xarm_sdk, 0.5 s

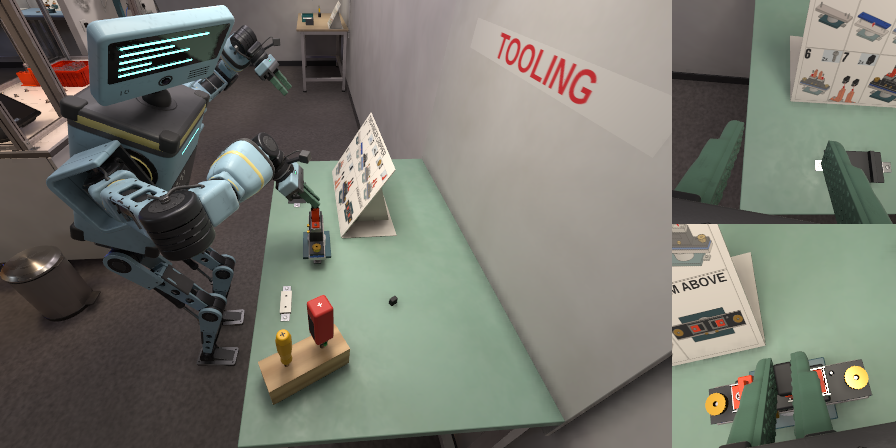R 530 -179 1048, 63 2 -78, 2 -100 0, 12. L 427 350 1186, 65 -10 -76, -15 -99 0, 58. Base. Camera 544 -894 1590, 5 75 -66, 100 -5 1
right.set_servo_cartesian([529.9, -178.7, 1047.8, -179.8, -39.0, 1.2])
right.set_gripper_position(93)
left.set_servo_cartesian([426.6, 350.0, 1186.3, 179.8, -40.7, -8.2])
left.set_gripper_position(447)
base.move(0.0, 0.0, 0.0)

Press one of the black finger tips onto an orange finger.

right.set_servo_cartesian([529.7, -178.8, 1041.7, -179.8, -39.0, 0.7])
right.set_gripper_position(0)
left.set_servo_cartesian([426.5, 349.9, 1186.1, 179.8, -40.7, -8.2])
base.move(0.1, 0.0, 0.0)
